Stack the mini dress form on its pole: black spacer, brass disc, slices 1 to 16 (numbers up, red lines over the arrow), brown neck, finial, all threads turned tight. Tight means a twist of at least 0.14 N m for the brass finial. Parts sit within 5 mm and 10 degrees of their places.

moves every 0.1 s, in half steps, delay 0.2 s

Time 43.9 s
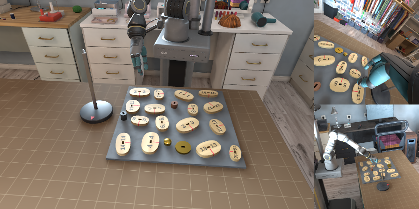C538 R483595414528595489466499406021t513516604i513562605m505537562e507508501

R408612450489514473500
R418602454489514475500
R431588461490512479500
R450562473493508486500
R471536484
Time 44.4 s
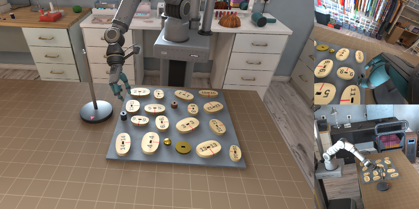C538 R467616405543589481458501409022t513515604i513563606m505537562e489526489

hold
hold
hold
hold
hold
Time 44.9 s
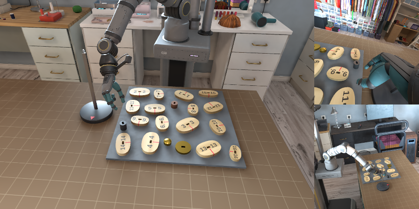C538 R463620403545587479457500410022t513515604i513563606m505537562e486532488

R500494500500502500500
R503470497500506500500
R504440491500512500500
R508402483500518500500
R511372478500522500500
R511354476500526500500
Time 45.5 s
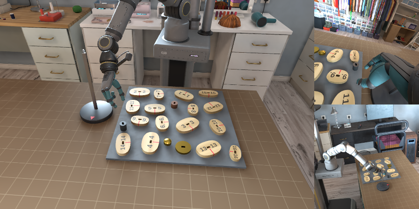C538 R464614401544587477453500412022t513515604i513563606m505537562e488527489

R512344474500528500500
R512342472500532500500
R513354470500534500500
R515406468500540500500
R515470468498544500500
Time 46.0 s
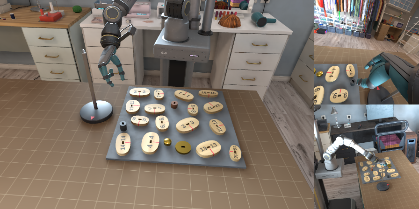C538 R465589397539587470439500421022t513515604i513563606m505537562e500517491

R514548472498544500500
R511602476498540500500
R508638481500534500500
R508652483500532500500
R507658485500530500500
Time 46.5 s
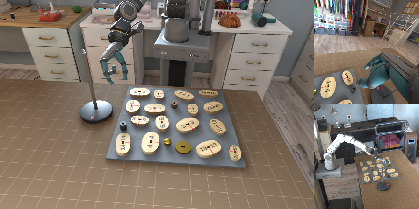C538 R468591391530586460419500441022t513515604i513563606m505537562e510517487

R507656487500530500500
R506638489500526500500
R506610491500520502500
R505572495500514502500
hold
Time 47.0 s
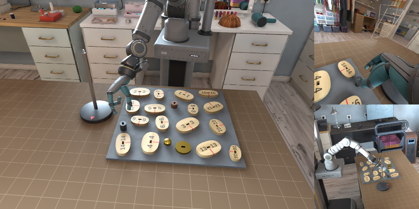C538 R469617388523587455410501456022t513515604i513563606m505537562e508527478

hold
hold
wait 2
R495512495500498500500t500502500i500499500
R494526489
R492538488t500501500
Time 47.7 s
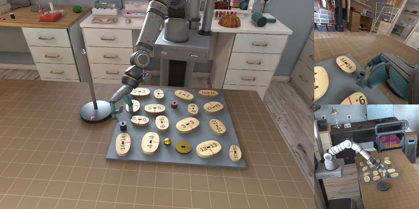C538 R469624388520587454408500460022t513515604i513563606m505537562e508533475

R496542491
R497532497
hold
hold
hold
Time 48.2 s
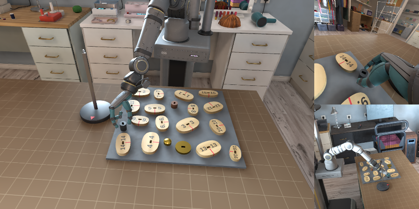C538 R468630386520587455409500459021t513516604i513562606m505537562e505538473

hold
R500500500t500502500i500497500
R500502500t500508500i500491500
Rt500504500i500494500
R500502500t500506499i500494498m500500499
Rt500501500i500497500m501500500
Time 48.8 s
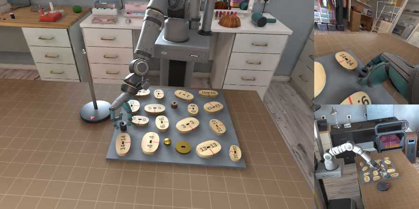C538 R468631386520587454409500459017t513519604i513559606m505537562e504538473

R500498500i500497500
R500480502t500507498i501491498m500500499
R497456503500498500500t501514496i502486495m500500497
R493422515500488500500t501516496i502485495
R488394528500480498500t501516496i502485495m500500497
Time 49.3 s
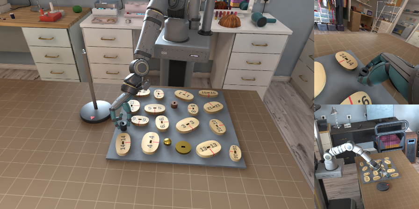C538 R468630386520587454409500459011t513522604i513554605m506537562e505537473

R483372541500470498500m500500497
R481358551500464498500
R478352555500460500500m500500497
R478348557500458500500
R478348557500456500500e489432590
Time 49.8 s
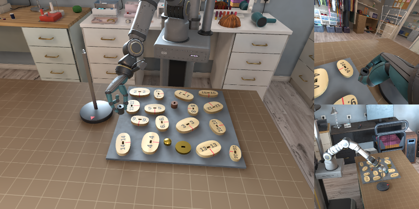C538 R466610392527586458416500446009t513523604i513553605m506537557e499521487

R478348557500456500500m500500498e501444580
R478348557500456500500e508454569
R477350559500456500500e506462560
R473358570502456500500m500501498
R468374585502454498500
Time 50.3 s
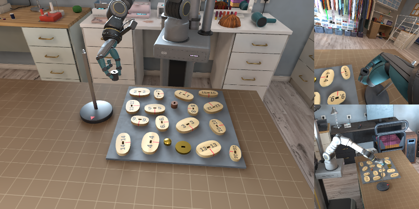C538 R462581403537587466433499426009t513523604i513553605m506537554e498510502

R461406608500454498500
R455438623500454498500
R456468620500460498500
R462484602500468498500
R475494568
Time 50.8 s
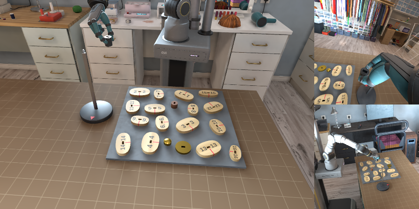C538 R456562421545587479457500410010t513523604i513553605m506538552e497507512

R486498538500488500500
hold
hold
hold
hold
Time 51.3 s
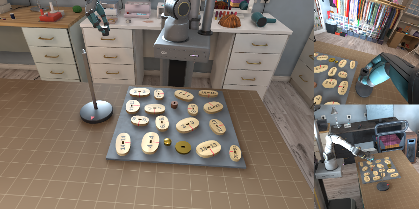C538 R452561432547587484468500405010t513523604i513553605m506538552e495507514

B501500501
B510498510
B525496526
B539494540
B544493546
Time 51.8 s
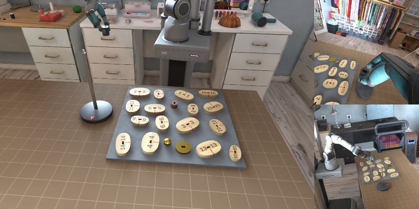C538 R454560427547587485471499404010t513523604i513553605m506538552e495507509

B540494541
B526496527
hold
hold
hold
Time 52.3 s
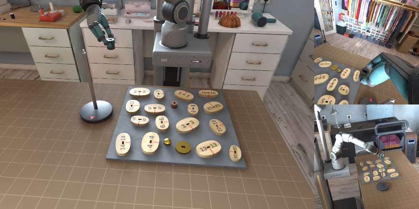C538 R463561403549587491482500402010t513523604i513553605m506538552e494507491

hold
hold
R480500500500498500500
R457502501500494500500
R424504500500490500500
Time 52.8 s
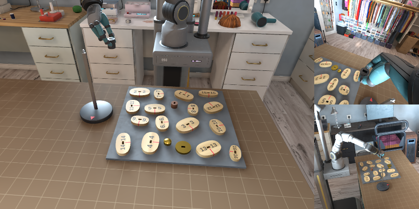C538 R463561404549587491482500402010t513523604i513553605m506538552e494507491

R400506499500486500500
R385506500500484500500
R381508501500484500500
R395506502500486500500
R418506503500490500500
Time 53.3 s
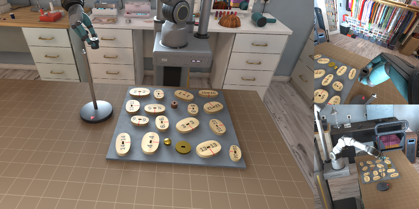C538 R445561404550587495490500400010t513523604i513553605m506538552e481518485

R449504501
hold
R490500500500498500500
hold
hold
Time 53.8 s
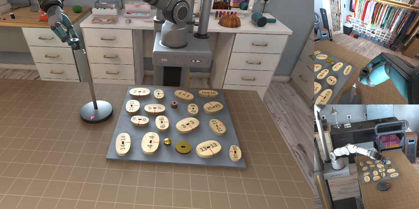C538 R435562405550587497495500400010t513523604i513553605m506538552e472531480

hold
hold
R508502510
R514506519
R520508529
R522508531
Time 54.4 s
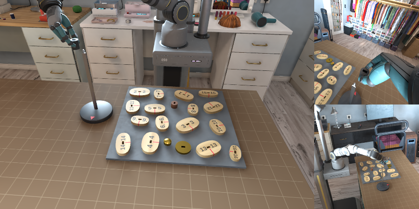C538 R435563405550586498495500400010t513523604i513553605m506538552e472531480

R516508522
R510510512
R505512505
R502512502
R500514500
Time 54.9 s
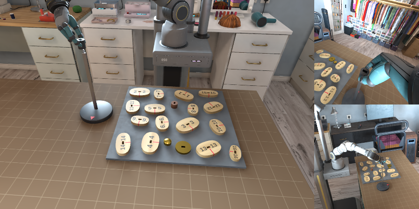C538 R438564410550587498495500400010t513523604i513553605m506538552e475524484

R500516500
hold
hold
hold
hold
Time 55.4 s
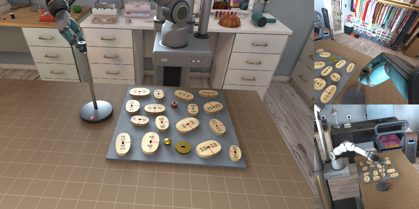C538 R438567410550587498495500400010t513523604i513553605m506538552e475524485

R500500498
hold
hold
R503500497
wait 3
R500502498500502500500
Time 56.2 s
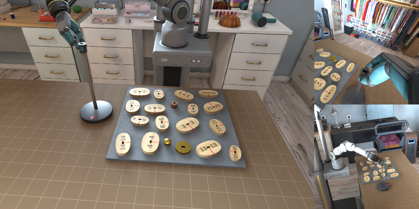C538 R438567410550587498495500400010t513523604i513553605m506538552e475524484

R500506498500504500500
R502510498
R502512498500504500500
R500514498
R500514498
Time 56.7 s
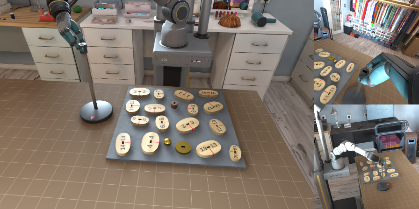C538 R438568410550587497494500400010t513523604i513553605m506538552e476523485

hold
hold
hold
hold
R500512498
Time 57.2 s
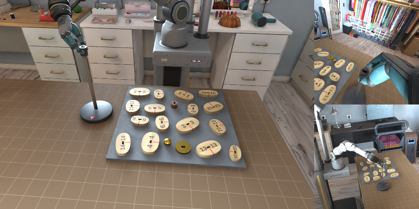C538 R438570410550587497493500400010t513523604i513553605m506538552e476523485

R500526498
R500550498
R500570498
R502602498t501517495i502487496
R500628498
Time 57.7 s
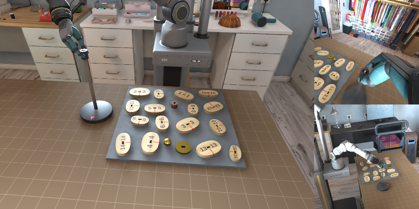C538 R438576410550587497493500400010t513523604i513553605m506538552e475524485

R502648498
R500658498
R500662498
R500660498
R500648498
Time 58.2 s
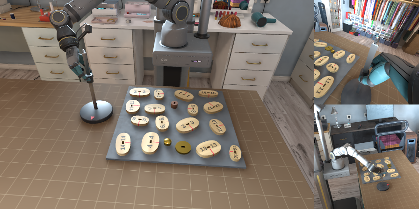C538 R438602410550586497493500400010t512523604i513553605m506538552e470532483

R500626498
R500594498
R500564498
R500540498
R500526498
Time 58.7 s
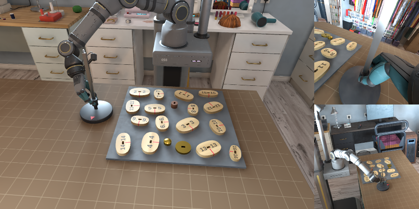C538 R438625410550586497493500400010t512523604i513553605m506538552e465545480

R500514498
R500508498
hold
hold
R500498498t502513496i502490497
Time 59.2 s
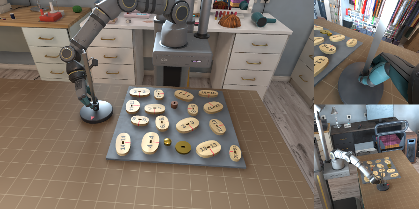C538 R438628410550587497493500400010t512523604i513553605m506538552e464547480

R500494498t501504499i501497499
R500476498t500499500i500501500
R500454498t500499500
R500418498t500499500i500502500
R498388500t500499500i500503500
R498366500t500495500i500507500m500500502
R498354502t501489500i500512500m500499505
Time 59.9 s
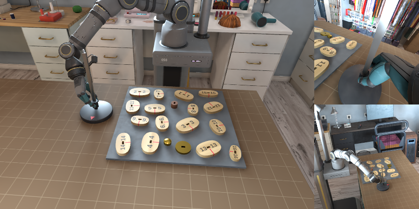C538 R438623409550587497493500400014t512520605i513554605m506538552e465544481

R498350502t501485500i500515500
R498346502t500485500i499516500m500500505
R498346500t500491500i500511500m499500505
R500346498m499500504
R512354492m500499503
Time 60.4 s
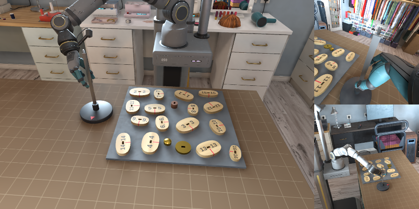C538 R437594410550587497493500400039t513504605i512574605m506537558e472528484

R528368485500504500500
R560414468502508498500m500500501
R590464454502514498500
R610520444504518499500
R615554439504520499500
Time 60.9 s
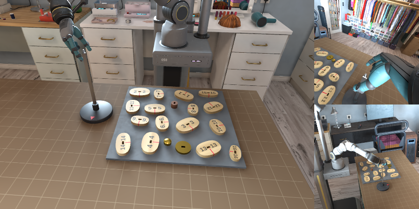C538 R442570407550587496490501400043t513501605i513577605m505536562e479519485

R613576440504520499500
R611584440504520499500
R610586442504520499500
R611588440504520499500
R611588440504520499500
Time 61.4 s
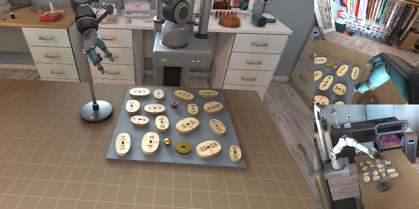C538 R463580395550586492478504403043t513501605i513577605m505537562e488513483

R611588440504520499500
R610588442504520499500
R610586442504520499500
R610586442502520500500
R611586440502520500500
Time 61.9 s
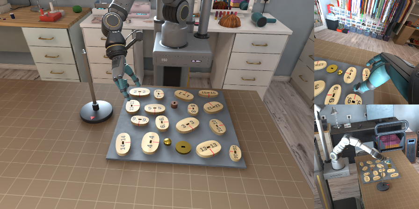C538 R484597384550586488466507406043t513501605i513577605m505537562e492516476

R611588440502520500500
R609588439504520499500
R609586439504520499500
R607584441504520499500
R595572449502516500500
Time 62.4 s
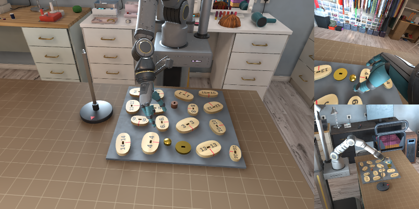C538 R504613372548586484454509412043t513501605i513577605m505537562e499524464

R576558459502514500500
R551536474
R528520485
hold
R502502498
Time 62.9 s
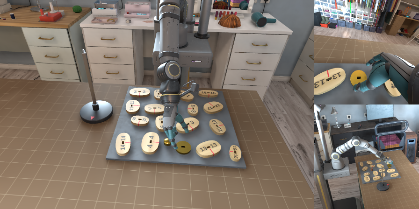C538 R520625364547586481446511417043t513501605i513577605m505537562e511532455

hold
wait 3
R498498502
hold
hold
hold
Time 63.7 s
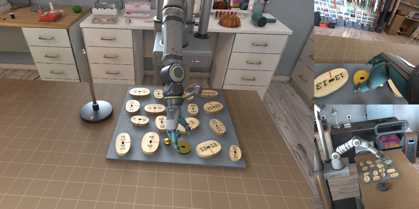C538 R521626364547586481446511417043t513501605i513577605m505537562e512532455

R498512502t500501500i500499500
R498524502t500503500i500496500
R498534502t500501500i500499500
R500534502500502500500t500504500i500495500
R500526500t500499500i500501500
Rt500499500
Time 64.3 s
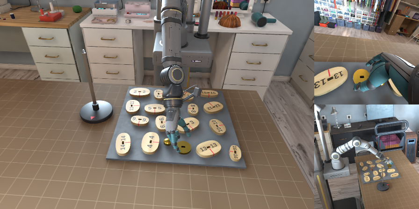C538 R521629364547586481446511417040t513503605i513575605m505537562e509535454

hold
hold
hold
Rt500501500i500497500
R500502502t500507500i500492500
Rt500510500i500488500
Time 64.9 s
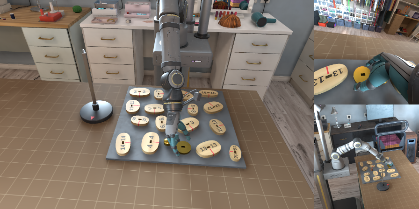C538 R521632364547586481445511417041t513503605i513575605m505537562e508536453

Rt500510500i500488500
R498502500t500509500i500501500
Rt500500499i500497500
Rt500510499i501487498m500500498
R500498500t501519496i502476494m500500497
R500482502t502524495i503475493
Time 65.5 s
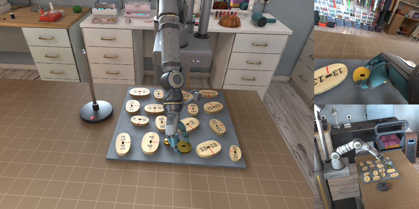C538 R521632364547586480445511417027t513511605i513565606m505537562e508537453

R495460503t502528493i503475492m500500497
R476434509t502529493i503475493
R455412519m500500497
R431398528t504529493
R414392537t504527494m500500497
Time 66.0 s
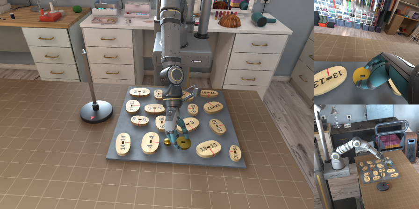C538 R518625365547586481445511417026t511511605i513562605m505537557e509531456

R406388539t504525494i502478493
R403388543t504524495i501480494m500500498e496436558
R401388542t504522495i501481495m500501498e498442557
R401388542t504522496i502482496e499450555
R401388542500498498500t503521496i503483496e495456552
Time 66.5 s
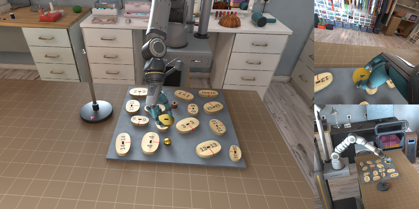C538 R502605372547586480445511417027t512510605i512561605m505537554e508518466

R401388542
R401386542i502483496
R401388542t502526495i502480495
R399392542t503528494i503478494
R397396544
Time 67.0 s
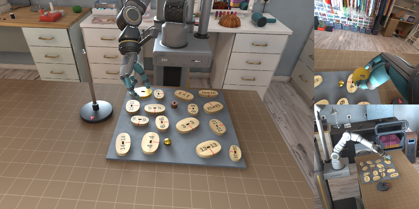C538 R483584380547586480445511417027t513510605i512562605m505538553e506510476

R388408548t502525495
R379422552
R372444555t502524495i502479494
R365462557t503523495
R363478559i502480494
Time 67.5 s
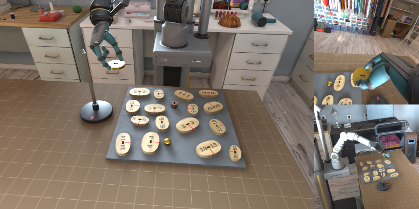C538 R462567389547586481446511417027t513511605i513562605m505538553e501509480

R365490557i502481495
R381496550t502525495i502480495
R403498541t503527494i503479494
R437500528
Rt502525494
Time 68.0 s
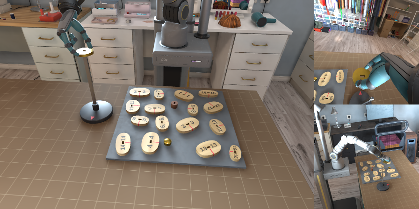C538 R438565399548586481446512417027t513510605i512562605m505538553e490515479

Rt502527494
hold
R500498500t503525495
hold
Rt504524495i501480494
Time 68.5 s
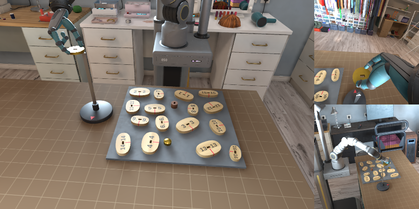C538 R434565401547586481446511417027t512511605i514562605m505538553e487517479

hold
R500498498
Rt503523495i502481495
hold
hold
R507500516500496500500
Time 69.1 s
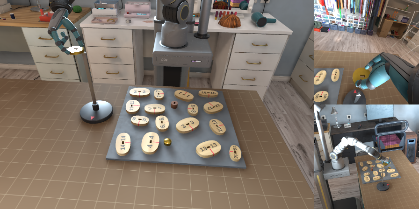C538 R434565401547586481446511417027t513510605i512562605m505538553e487517479

R511500533500494500500
R517500546500490500500t501522496i503482496
R516500548500490500500
R513502535
R508506520
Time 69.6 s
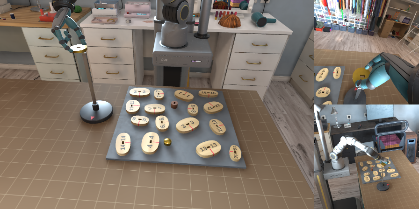C538 R436565405548586482448511415027t513510605i512562605m505538553e488515481

R504510509t502523495
R502512502t503525495i503480495
R500514500t503526494i503478494
R500512500t503527493i503477493
Rt503528493
